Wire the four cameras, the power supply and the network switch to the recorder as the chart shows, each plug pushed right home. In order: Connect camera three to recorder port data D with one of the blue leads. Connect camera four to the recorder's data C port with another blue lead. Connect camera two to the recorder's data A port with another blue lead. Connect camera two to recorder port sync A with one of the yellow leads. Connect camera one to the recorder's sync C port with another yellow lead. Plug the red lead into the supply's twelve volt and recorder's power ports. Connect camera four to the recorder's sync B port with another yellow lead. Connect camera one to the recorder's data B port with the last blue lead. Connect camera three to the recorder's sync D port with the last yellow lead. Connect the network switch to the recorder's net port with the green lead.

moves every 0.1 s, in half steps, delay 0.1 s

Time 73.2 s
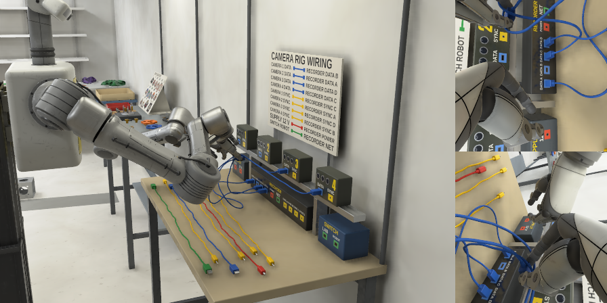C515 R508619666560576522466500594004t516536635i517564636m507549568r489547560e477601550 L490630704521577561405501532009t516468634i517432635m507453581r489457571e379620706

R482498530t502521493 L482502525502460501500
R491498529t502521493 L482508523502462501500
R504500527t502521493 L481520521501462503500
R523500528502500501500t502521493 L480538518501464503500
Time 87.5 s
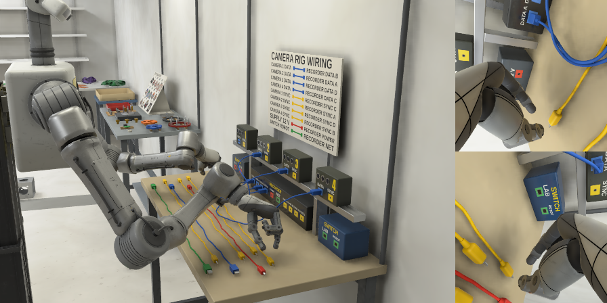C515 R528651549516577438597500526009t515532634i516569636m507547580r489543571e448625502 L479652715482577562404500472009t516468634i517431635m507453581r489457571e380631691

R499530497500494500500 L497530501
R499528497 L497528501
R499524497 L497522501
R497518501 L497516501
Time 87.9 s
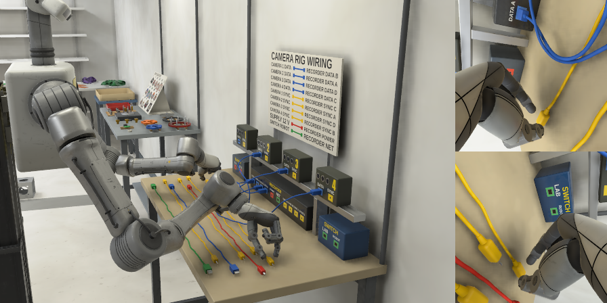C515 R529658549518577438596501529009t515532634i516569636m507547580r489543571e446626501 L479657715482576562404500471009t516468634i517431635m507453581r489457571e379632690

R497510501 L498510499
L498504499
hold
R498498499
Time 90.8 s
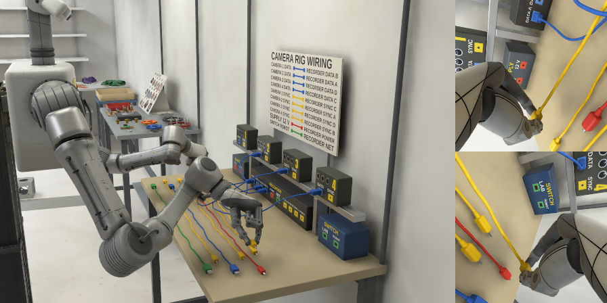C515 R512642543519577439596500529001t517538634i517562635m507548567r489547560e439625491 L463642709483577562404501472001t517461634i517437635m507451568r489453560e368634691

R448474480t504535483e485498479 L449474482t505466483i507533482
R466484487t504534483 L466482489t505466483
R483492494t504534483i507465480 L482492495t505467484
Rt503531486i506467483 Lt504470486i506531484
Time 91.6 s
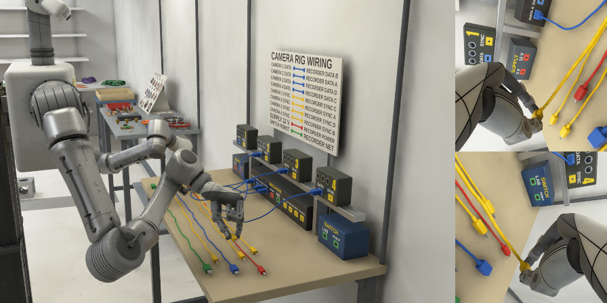C515 R503637539518577439596500529001t517538634i519562636m507549567r489547560e436625488 L453637706482577562404500472001t517461634i521437635m507451567r489453560e364635691

Rt502516494m500499501r500500501 Lt503485495m500501500r500501500
Rt502517494
Rt502517494
R499498502500498500500t502517494 L500496500
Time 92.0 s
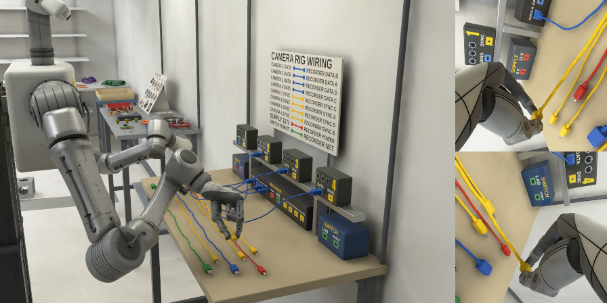C515 R503637539518577439596500529001t516538634i517562635m507548567r489547560e436625488 L453637705482577562404500472001t517462634i518437635m507452567r489453559e364635691

R505494504500494500500t502517494 L504490500500504500500
R512490509500490500500t502517494 L511480500500510500500
R522486521500484500500t502517494 L522468498500516500500
R529482535500476500500t502517494 L534458496500522500500
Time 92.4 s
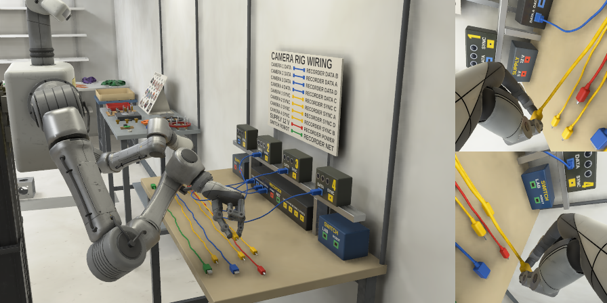C515 R504636540520577439595501532001t516538634i517562635m507548567r489547560e437624487 L454635705484576562403500475001t517462634i518437635m507452567r489453559e365634692

R536478550500468500500t502517494 L545452489500530500500
R537474559503464499500t502521493i503480492 L550452483500534500500t504482494i502517493m500500501r500500501
R532470568503462499500t503524491i505476490 L551458475498534499500t504479492i502521491
R525466570502462501500t503528488i505473487 L551468468498534499500t505475490i504524489e533476521
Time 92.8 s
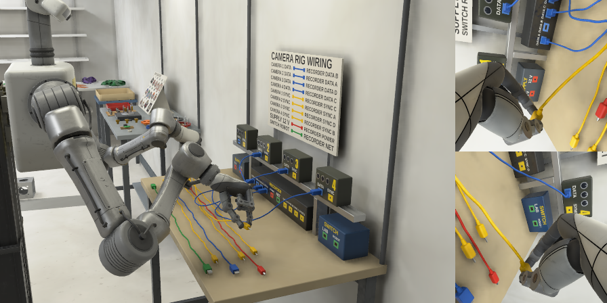C515 R512632550532577445586501551001t516538634i517562635m507548567r489547560e444621489 L464627703496576565400499494001t517462634i518437635m507452567r489454560e372630697

R519462572500462500500t503531486i506469485 L548476465498534499500t505472487i505527487e529478520
R516462575503462499500t504534484i507466482 L545482462498534499500t505469485i506530485
R513466578503462499500t504535483i507465480e544476519 L544486457499536497500t506466483i507533482
R510472579502462501500t504535483 L545490455499536497500t506467484
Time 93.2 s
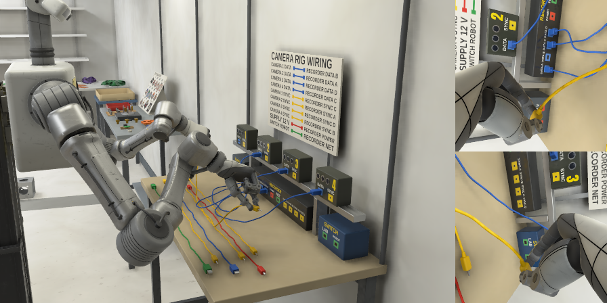C515 R518624568547577457567500574000t517539634i518562635m507548567r489547560e456615494 L477621695513577563402499521000t517461633i518437635m507452568r489453560e379625701

R507480582502462501500t504535483 L544492453498534499500t506467484
R504486583502462501500t504535483i507465481 L545492451498534499500t506467484
R504492585503462499500t504535483 L545494449498536499500
R504498585503462499500t504535483 L544496448498536499500
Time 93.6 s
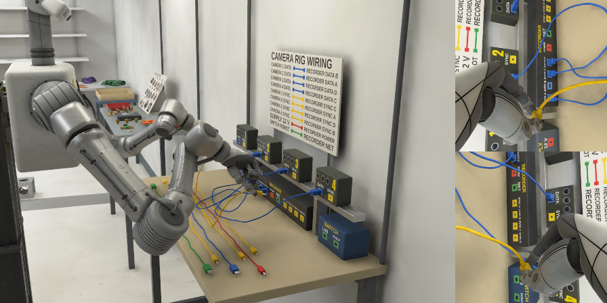C515 R521621586557577471545501589000t517539634i517562635m507548567r489547560e463612500 L487619685528577558410499545000t517461633i517437635m507452568r489453560e385622702

R501502586502460501500t504535483 L542498448498536499500
R499506585502460501500t504535483 L542498446499536497500
R500510584502462501500t504535483 L542498446499534497500
R499516581502462501500t504535483 L542498448498534499500
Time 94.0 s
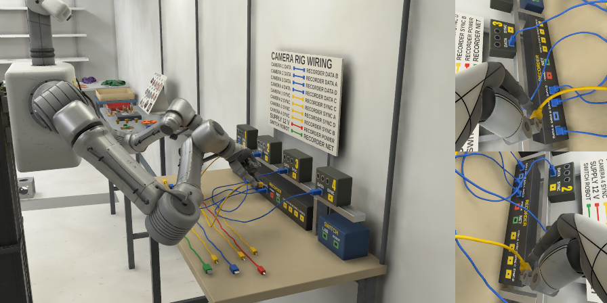C515 R522621602562577485522501597000t517539634i517562635m507548567r489547560e467609505 L496619675540576550423499563000t517461633i517437635m507452568r489453560e390619703

R500522577502462501500t504535483 L542498452498534499500
R505530571504464501500t504535483 L539498459498532499500
R514538557504470500500t504535483 L539500472498528499500
R522546543504474500500t504535483 L541500488496524499500
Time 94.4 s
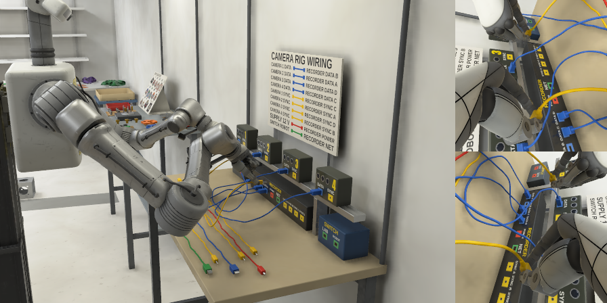C515 R523627621564577504494500600000t517539634i517562635m507548567r489547560e472607513 L507619664552577538441499581000t517461633i517437635m507452568r489453560e398613704

R532554529504478500500t504535483 L542502501496520499500
R537560521504480501500t504536482i507464480 L541502511496516499500
R539564515504482501500t504536482 L540502518496516499500
R540562513502482501500t504536482 L540502520499514497500
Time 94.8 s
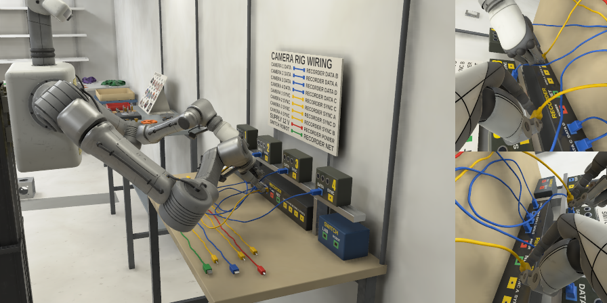C515 R529637627562577513481499598000t517539634i518562635m507548567r489547560e473605515 L515620664556577530452501588000t517461633i517437635m507452568r489453560e402608705

R536556512502484501500t504536482 L536502518499512497500
R531548510502488501500t504536482 L529502513498510499500
R521534506503492499500t504536482 L520500510498508499500
R512520502503494499500t504532485i506467483 L510498506498506499500t505470486i506530485
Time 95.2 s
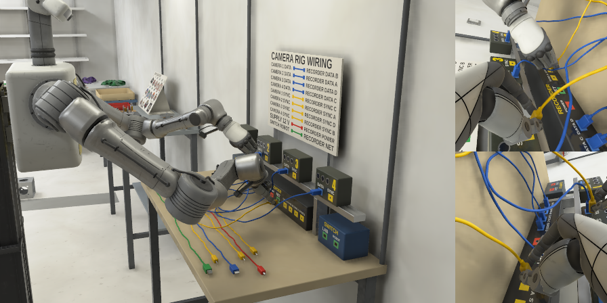C515 R538649630560577521470498595000t517539634i518562635m507548567r489547560e476602518 L523621667559577524460502592000t517461633i517437635m507452568r489453560e406603707

R504508500t502525490i504474488m500501499r500500499 L503498503t504478491i504523490m500499499r500499499
Rt502517494i503482493 Lt503486495i502515494
Rt501517494 Lt503486495i501516494
Rt501517494 Lt504486495
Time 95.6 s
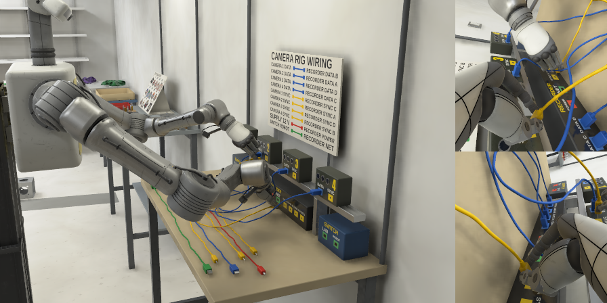C515 R540652630560576523467497594001t517538634i519562636m507549567r489547559e477601519 L525621668560577522462503593001t517461633i521437635m507451567r489453560e407601708

Rt502517494m500499501r500500501 Lt504485495r500501500
Rt502517494
Rt502517494
Rt502517494
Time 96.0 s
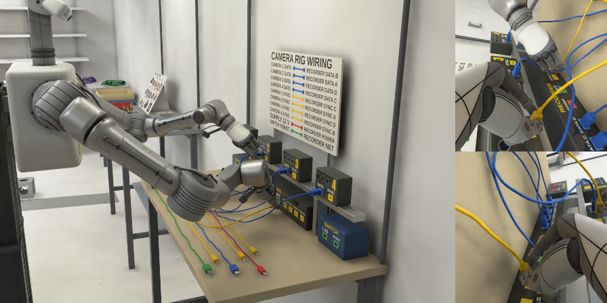C515 R540652630560577523467497595001t516538634i518562636m507548567r489547560e477601519 L525621668560577522462503593001t517462634i518437635m507451567r489453559e407602708

Rt502517494
Rt502517494
Rt502517494
Rt502517494
Rt502517494
Rt502517494 L499498502
R499500502499500502500t502518494 L501498503502502501500
R501500503t502518494 L505496504502504501500t504485495m500501501r500500501
R506500502t502518494 L507498503t504485495
R507498503t502518494 L509498504t504485495
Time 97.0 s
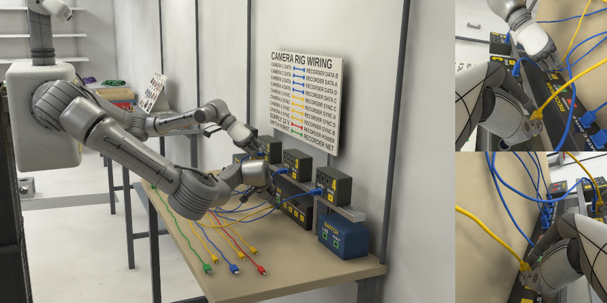C515 R540653631559577523468497595001t516538634i518562636m507548567r489547560e478601520 L526621669560577522464502593001t517462634i518437635m507451567r489453560e408600708

R509498504t502518494 L510496502t504485495
R507498503498500499500t502518494 L507496503t504485495
R504498501t502518494 L506498502503500499500t504485495
Rt502521492i503478491 Lt504485495
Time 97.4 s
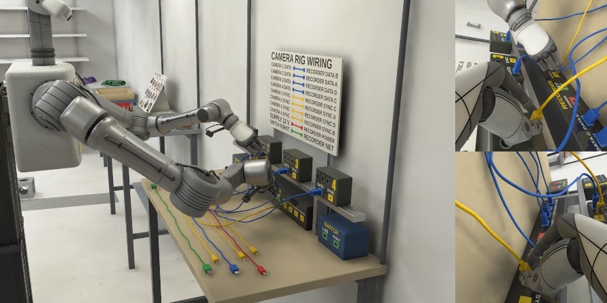C515 R542652631560577523467497594001t516538634i518562636m507548567r489547560e479599522 L528620669560577522464502593001t517462634i518437635m507452568r489453560e409599707

R501500503t503525490i504474489 Lt505481493i503519492
R501500503t503528488i501471486 Lt505477491i503523490
Rt504532486i500469484 Lt506474489i505526488
Rt504535483i506465480 Lt506470486i500531483
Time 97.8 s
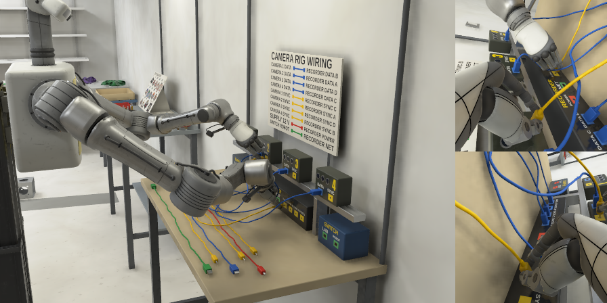C515 R542653631559577523467497595000t517539634i518560635m507548567r489547560e479599522 L528620670560576522464501593000t517461633i528439635m507452568r489453560e410599707

Rt504535483 Lt508466484i497533480
Rt504536482 L500498500t508466483i505533482
Rt504535482 Lt508465483i506531483
Rt505535482i507465480 Lt508465483
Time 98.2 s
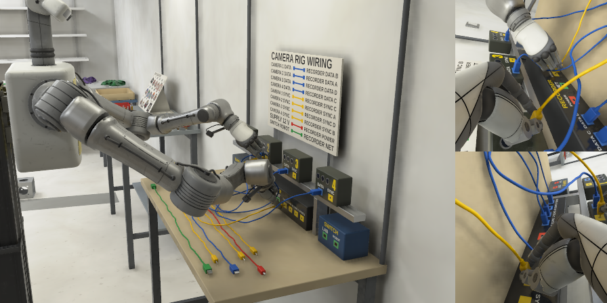C515 R542653631559577523467497595000t517540633i518560635m507548567r489547560e479599522 L528620669560577522464501593000t517461634i518439634m507452568r489453560e410599707

Rt505535483 L501498503
R504498501t504535483 L503498503
R507500503t504535483 L507498505
R511500504t504535483 L511500504
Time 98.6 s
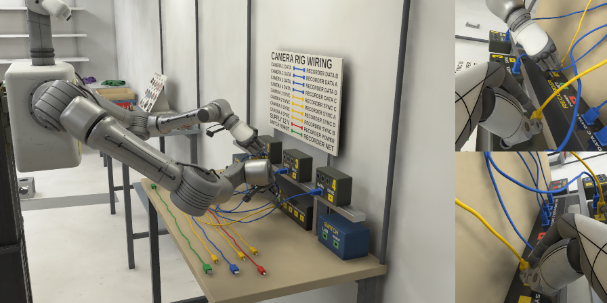C515 R543653631559577523467497595000t517540633i518560635m507548567r489547560e479599522 L528620669560577522464501593000t517462634i517439634m507452568r489453560e410599707

R513500505t504535483 L515500506
R515500506t504535483 L514500508
R517502506t504535483 L516500508
R519502507t504536483 L518502509
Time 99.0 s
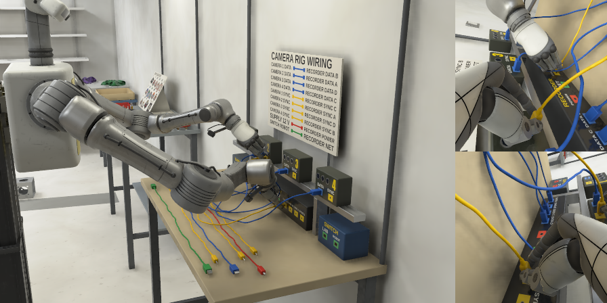C515 R544653632559577523467497594000t517540633i518560635m507548567r489547560e480598524 L530620670560577522464501593000t517462634i517439634m507452568r489453560e411598707

R517504506t504536483 L518502509t504465483
Rt504536483 Lt504465483
Rt504536482 Lt504465483
Rt504536482 Lt504465483
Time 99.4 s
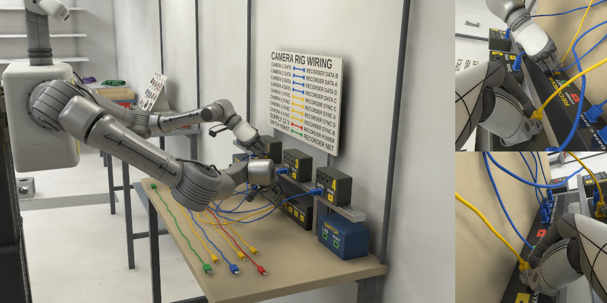C515 R545653632559577523467497594000t517539634i518560635m507548567r489547560e480598525 L531621670560577522464501593000t517462634i517439634m507452568r489453560e412598706

Rt504537482 Lt504465483
Rt504537482 L510500506t504465483
Rt504537482 L509500505t504465483
R509502504t504537482 L507500505t504465483
R504500501t504537482 L503498503t504465483
R498500499t504537482 L497498501t504465483
R496500499t505537482 L494496500t504465483
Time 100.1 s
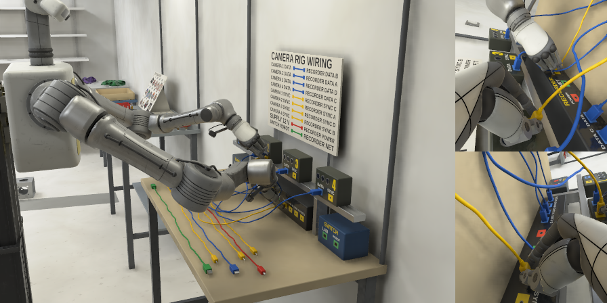C515 R544653632559577523467497594000t517539634i518561636m507548567r489547560e480598525 L531621670560577522464501593000t517462634i517439634m507452568r489453560e412598706

R493498497t505537482 L492496499t504465483
R493498497t505537482 Lt504465483
Rt505537482i508463479 Lt504468485i506530485
Rt505538482 Lt504467484i506531484
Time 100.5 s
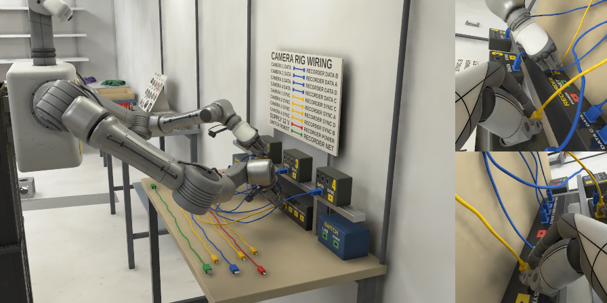C515 R544653632560577523467497594000t516538634i517561636m507548567r489547560e480599523 L530621670561576522464501593001t517462634i518438635m507452568r489453560e411599707

Rt505538482 Lt504465483i507533482
Rt505538482 L494496498t504465483
R496498499t505538481 L496496499t504465483
R502500501t505538481i508462479 L502496501t504465483
R504500501t504535484i507466482m500500501r500499501 L504498501t502481493i503518493
Rt502520493i504482492m500500504r500498505 Lt500500501i500500501
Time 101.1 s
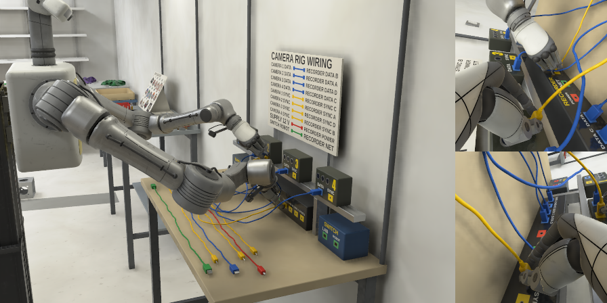C515 R544653632559577523467497594001t516538634i517561636m507548568r489547560e480598524 L531621670561576522464501593001t517462634i517438635m507452568r489453560e411598707

R504500501t500501499i500501498m500499509r500497509 Lt500501500i500499500
Rt499494500i498507499m500499507r500499508
Rt499493500i497507499m499500507r500499507 Lt500500499i500500499
Rt499493500i498507500m500499504r500499506 Lt500501499i500500499
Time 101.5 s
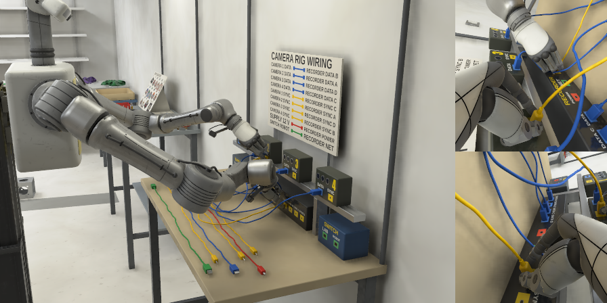C515 R545653632560577523468497595005t516535634i517566635m507547576r489544569e480598524 L531621670561576522464501593004t516464634i517436635m507452568r489453560e411598706

Rt500498500i499503500m500499503 Lt499504500i499497500
Ri500500501m500500502 Lt499504500i499496500
Lt500502500
Lt500501500i500499500m500500502r500502504
